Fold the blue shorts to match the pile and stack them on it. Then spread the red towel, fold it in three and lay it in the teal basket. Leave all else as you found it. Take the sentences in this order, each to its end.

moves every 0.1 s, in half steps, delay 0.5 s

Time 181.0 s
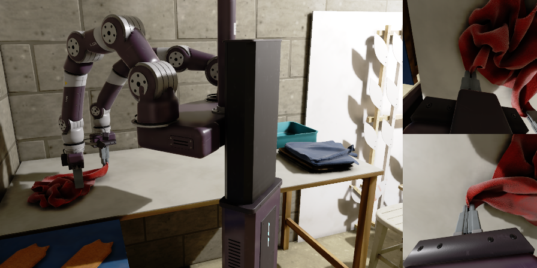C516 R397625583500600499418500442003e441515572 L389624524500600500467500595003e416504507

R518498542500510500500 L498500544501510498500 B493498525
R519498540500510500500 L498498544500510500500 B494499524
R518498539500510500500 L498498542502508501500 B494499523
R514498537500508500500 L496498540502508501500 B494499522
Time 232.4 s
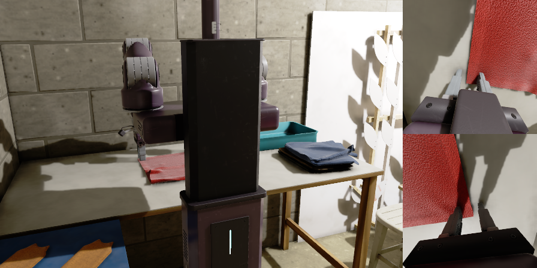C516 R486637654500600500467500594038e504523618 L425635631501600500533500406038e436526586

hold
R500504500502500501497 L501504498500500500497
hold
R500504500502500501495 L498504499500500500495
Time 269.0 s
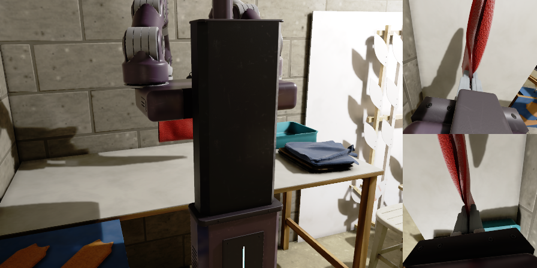C516 R507577633500600499467501594008e523466591 L459577615500600500533499406008e459472565

hold
hold
hold
hold
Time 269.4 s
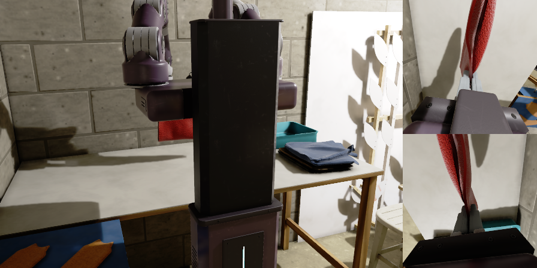C516 R507578633500600499467501594008e523466591 L459577615500600500533499406008e459472565

hold
hold
hold
hold
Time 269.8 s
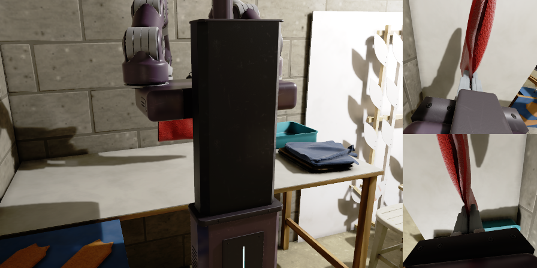C516 R507578633500600499467501594008e523466591 L459577615500600500533499406008e459472565

B501497500
B502490500
B505481500
L507498501 B507473500
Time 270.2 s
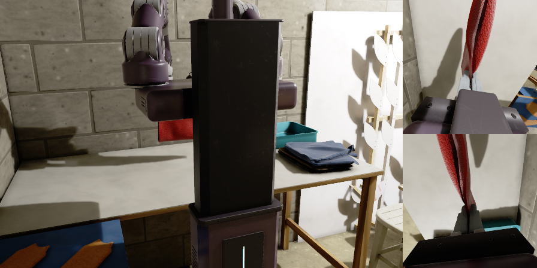C516 R507578633500600499467501594008e523466591 L459577615500600500533499406008e459472565

B509465500
B511458500
B513451500
B514445501
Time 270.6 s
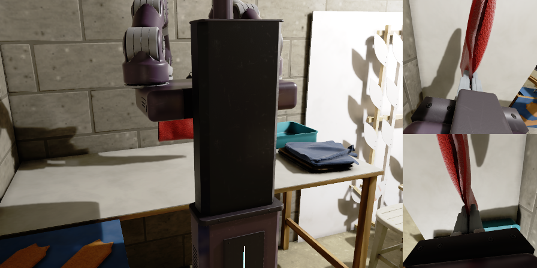C516 R508577633500600499467501594008e526466593 L460577616501600500533500406008e462472567

B516440501
B517437500
B517433500
B518430500
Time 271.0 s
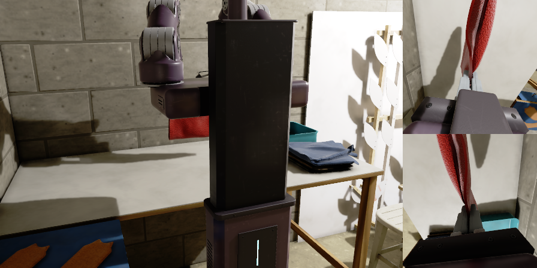C516 R522577643500600499467501594008e540466603 L474577625501600500533500405008e477472577

B519428500
B519429500
B518429501
B518431500
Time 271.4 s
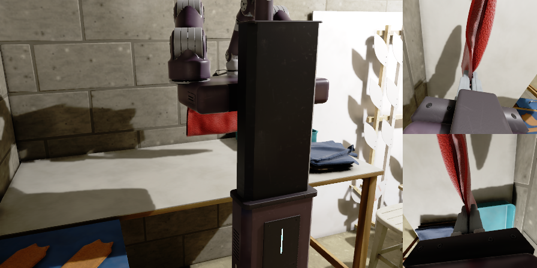C516 R543577658500600499467501594008e562466618 L496577640501600500533500406008e499472592

B517433500
B517437500
B516441501
B514446500
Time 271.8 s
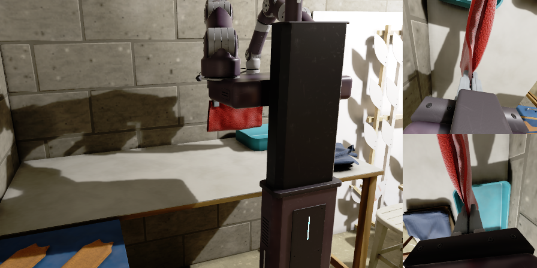C516 R569578675500600499467501594008e588466636 L521577658500600500533499406008e524472610

L495498496 B512452500
B511459500
B509466500
B507474500
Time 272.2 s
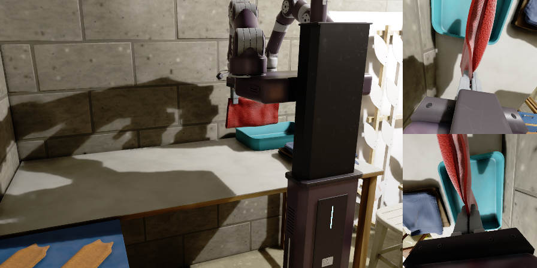C516 R593578691500600499466501594008e610466652 L545577674500600500533499406008e547472625

B505482500
B503490500
hold
hold
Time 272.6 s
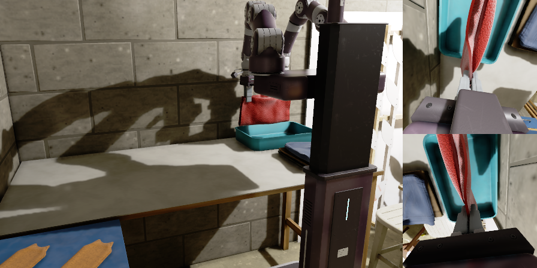C516 R609578703500600499466501594008e626466662 L561577685500600500533499406008e562471636

hold
hold
hold
hold
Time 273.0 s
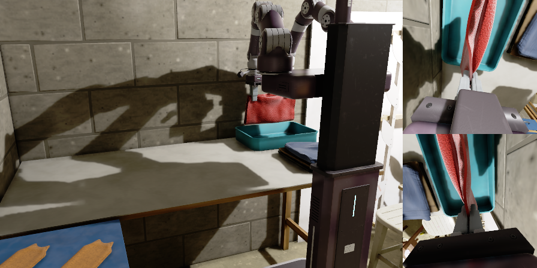C516 R615578707500600499466501594008e630466665 L567577689500600499533499406008e566471639

hold
hold
hold
hold
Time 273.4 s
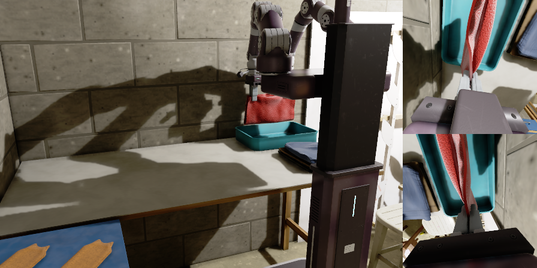C516 R614577706500600499466501594008e630466665 L566577689501600500533500406008e567472639

hold
hold
hold
hold
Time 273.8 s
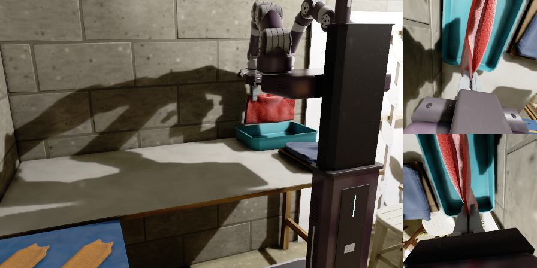C516 R614578707500600499466501594008e630466665 L566577689500600500533499406008e567472639

hold
hold
R500498500 L500498500
R499500502503500500500 L499500502502500501500
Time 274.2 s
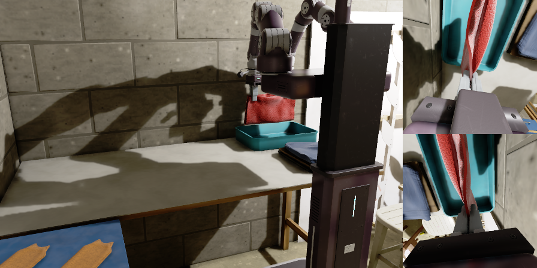C516 R614578707500600499466501594008e630466665 L566577689500600500533499406008e567472639

R499502507504502501500 L501504506
R500504510 L500506510502500501500
R500506516504500501500 L499506517504500501500
R501510521506498502500 L498508522506500502500
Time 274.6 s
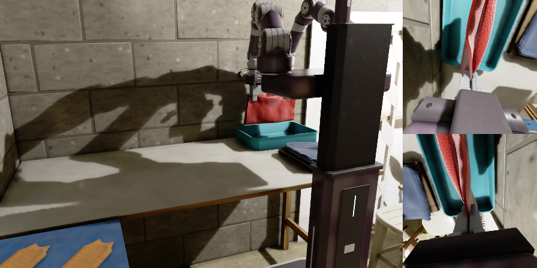C516 R614578707500600499466501594008e630466665 L566577689500600500533500406008e567472639

R500512526508500503500 L500514526508500503500
R499514530508500503500 L499516530508500503500
R500518533509500502500 L500520533509500502500
R500522533509500502500 L500522533509500502500
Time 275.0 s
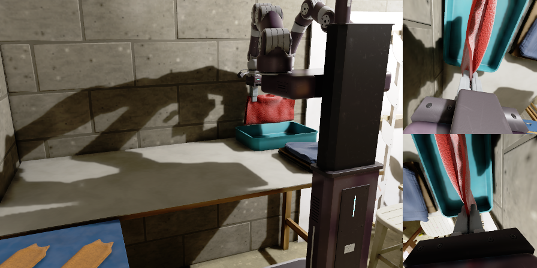C516 R614579709499600502467498594008e630467666 L566578692499600501533502406008e567474640

R499528530508500503500 L499526530509500502500
R499532524508500503500 L499530524508500503500
R499536517 L498536519
R499538512 L497538513
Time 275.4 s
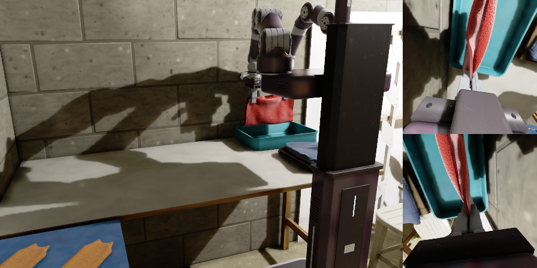C516 R614582716498600507467493594008e631472669 L566582698498600506533507406008e567479642

R498540506 L498540506503500500500
R498540499 L500540500
R502540491 L501540493
R504538485 L504540485500500500500
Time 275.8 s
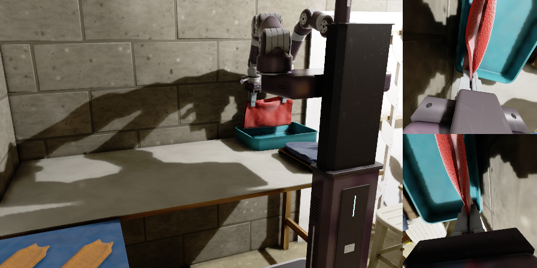C516 R614590721496599510467489594008e631479672 L566589704496599510533511406008e568487644

R505536481498500499500 L506538479498500499500
R507536475496500499500 L506534477497500498500
R508532473494500498500 L507534472494500498500
R511530470494500498500 L509532469494500498500
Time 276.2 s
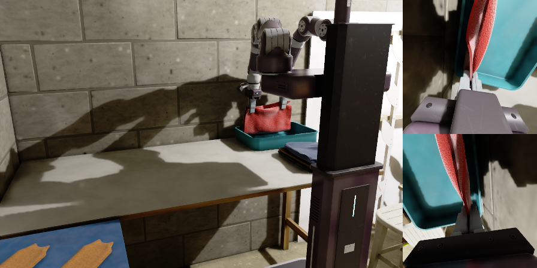C516 R614599722496599510467489594008e630487674 L566598705496599511533512406008e568495646

R509530469494500498500 L510530467494500498500
R510528467494500498500 L510528467494500498500
R512528466492500497500 L510526467494500498500
R512528466492500497500 L510526465492500497500
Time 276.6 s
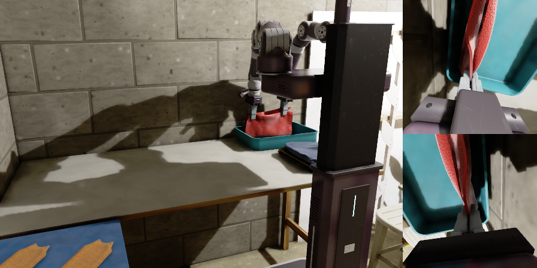C516 R615607718497600508467492594008e630492675 L567606701497600508533508406008e568500646

R510528467494500498500 L510528465
R509526466 L510528465496500499500
R510526465498500499500 L510526465
R511526463 L511524463
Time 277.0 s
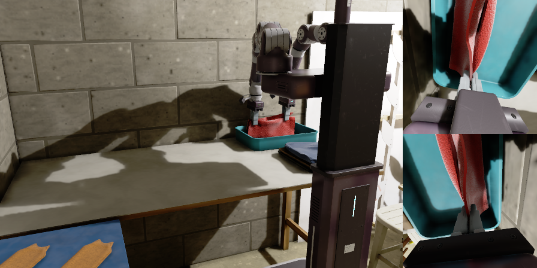C516 R618613712499600503467497594008e630496675 L569612695499600503533504406008e569503646

R512524466 L512524466
R512524466 L510524465
R512524466 L510524465
R510522467 L510522467
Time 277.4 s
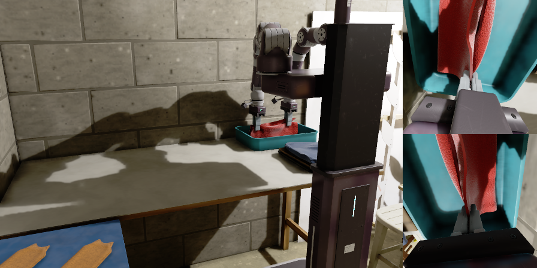C516 R620619705500600500467500594008e630499675 L572619688499600500533500406008e570506645

R509520472 L509518472
R507516478 L507514475
R506512479 L504512478
R505508484 L504510485
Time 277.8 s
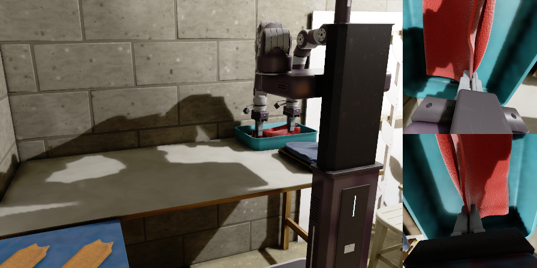C516 R622625698500600500467500594008e630501675 L574624681499600500533500406008e572507645

R501504488 L503506490
R501502493 L502502491
hold
hold
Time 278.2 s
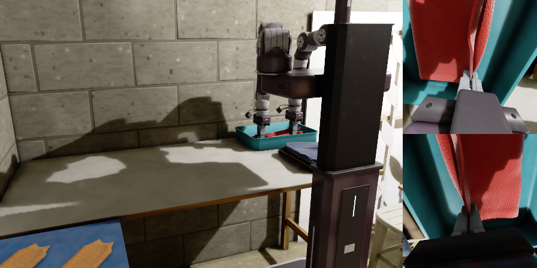C516 R624629693500600500467500594008e630504675 L576628676500600500533500406008e574509644

R500498497
hold
hold
R501500496 L501500496498500499500
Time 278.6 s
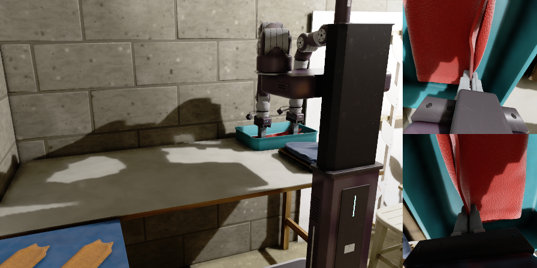C516 R624630692500600500467500594008e630504674 L576629675500600500533500406008e574509644

R502502494500500500510 L501502493498498499510
R502502491 L501504493
R502502491498500499510 L502504491500500500510
R503502490 L503500490
R504500485500500500505 L504498485500500500505
R505496484 L505496484
R504492485 L505494484
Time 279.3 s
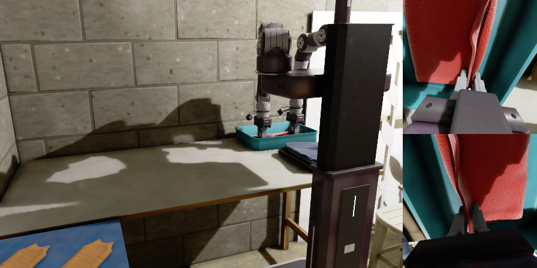C516 R625630691500600500467500594018e630505674 L577630674500600500534500406018e574510644

R503488487 L503488487
R501482488 L501482488
R501472493 L501472493
R501460498 L500460500
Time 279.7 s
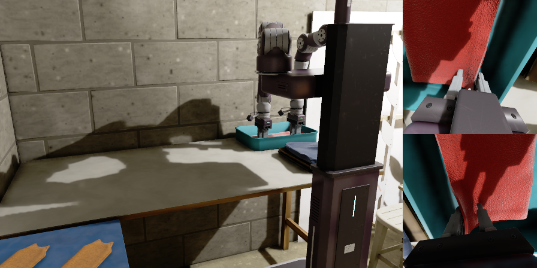C516 R626631689500600500467500594033e630505674 L577630672500600499534499406033e575509643

R499448502 L498448506
R497436508500500500507 L497436508500500500507
R494426511 L494426511
R495418513500500500515 L493420512500500500514
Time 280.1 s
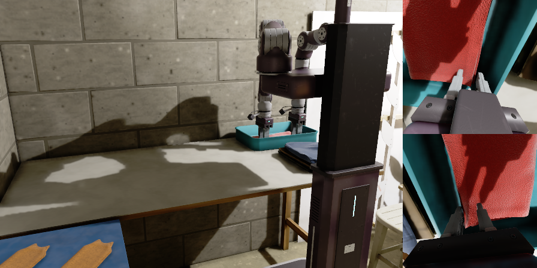C516 R626627687500600500467500594033e630501674 L578627670500600500534500406033e575505643

R493416515 L493416515
R493416515498500499515 L493416515500500500515
R493416515 L494416518
R493416515498500499515 L494416518498500499515
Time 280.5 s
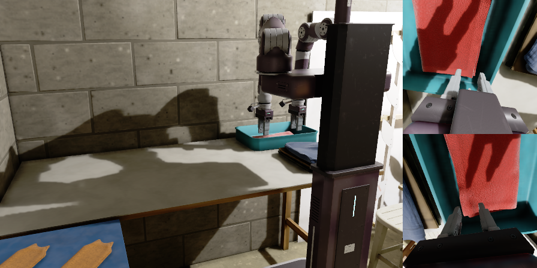C516 R626615689500600500467500594040e631489673 L577614672500600500533500406040e575494642

R496420512 L495420513
R495424509500500500509 L495426509500500500509
R496436505 L496438505
R498448503 L498450503
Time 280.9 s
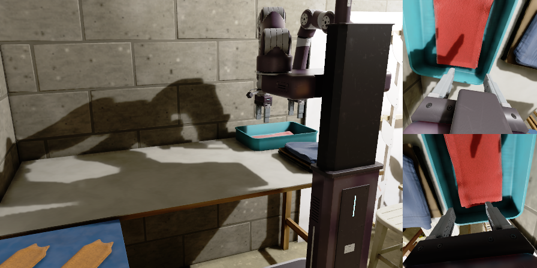C516 R624597693500600500467500594070e632474669 L576597676500600501533501406070e573480640

R499464502 L500464500
R500478500 L500478500
R500488497 L500488500
hold
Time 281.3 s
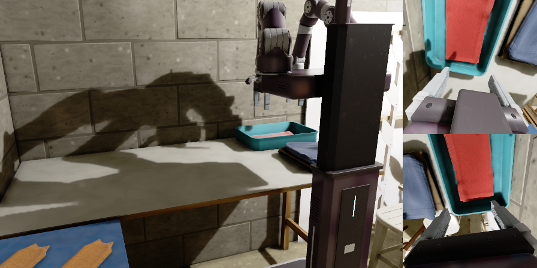C516 R623582695500600500467500594094e634463664 L575581678500600501534500406094e572469636

hold
hold
hold
hold
